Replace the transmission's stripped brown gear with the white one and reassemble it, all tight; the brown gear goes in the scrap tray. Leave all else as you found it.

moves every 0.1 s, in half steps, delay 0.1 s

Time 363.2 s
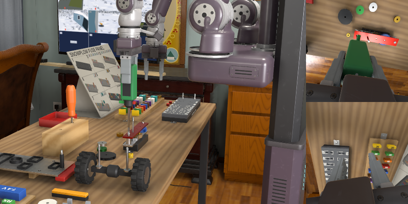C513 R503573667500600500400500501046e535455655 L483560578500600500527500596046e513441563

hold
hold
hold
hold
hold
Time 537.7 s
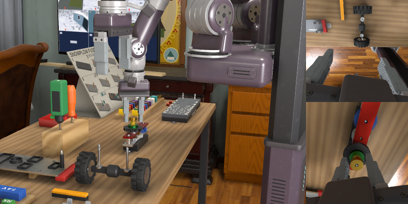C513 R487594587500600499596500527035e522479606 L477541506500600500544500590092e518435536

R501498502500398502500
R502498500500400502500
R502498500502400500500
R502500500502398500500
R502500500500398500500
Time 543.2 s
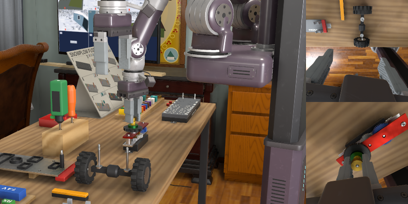C513 R486594587500600500567500574022e521479606 L476541506500600500544500590092e518435536

R504500499498524500500
R504500499498514500500
R504500499498512500500
R504500499498512500500
R504500499500512500500
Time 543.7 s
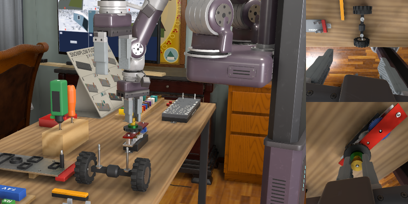C513 R486594587501600500579500561022e521479606 L476541506500600500544500590092e518435536

R502498500500496500500
hold
hold
hold
hold
R502498500500498500518
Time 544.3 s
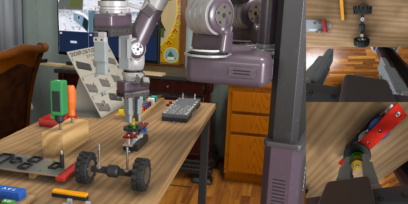C513 R486594587501600500579500561022e521479606 L477541506500600500544500590092e518435536

hold
hold
hold
R501488502
R501464502
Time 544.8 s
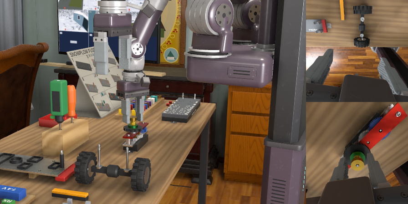C513 R486594587501600500579499562040e521479606 L477541506500600500544500590092e518435536

R506444510500500500504
R510436527
R517446551500500500509
R524464580
R527476597500500500509
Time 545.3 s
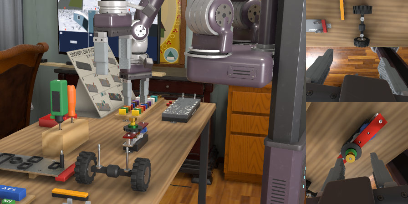C513 R489580595500600499579500562053e526467611 L477541506500600500544500590092e518435536

R530480601
R530482601502500499509
R530482601
R530480600502500500509
R532482602
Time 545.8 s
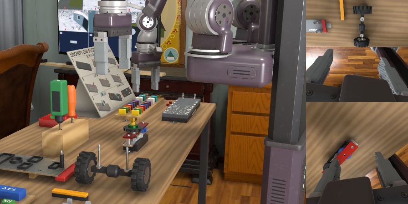C513 R497574623500600499579500562080e531458627 L477541506500600500544500590092e517435536

R530482601502500499508
R530480601
R527482595502502499506
R525486578
R518490554
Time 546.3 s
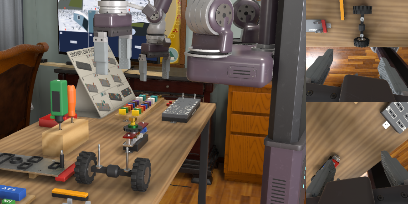C513 R505569650500600499579500561094e539451645 L477541506500600500544500590092e517435536

R508496527
hold
hold
R502498500
hold
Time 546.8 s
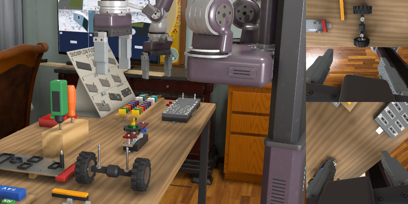C513 R505569653501600500579500561094e539451646 L477541506500600500544500590092e517435536

hold
hold
hold
hold
hold
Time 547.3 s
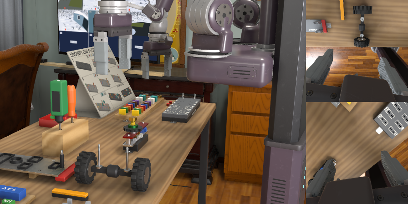C513 R506569654501600500579499561094e539451646 L477541506500600500544500590092e517435536

hold
hold
hold
hold
hold
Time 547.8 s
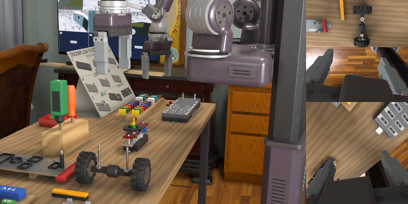C513 R506569654501600500579499561094e539451646 L477541506500600500544500590092e517435536

done
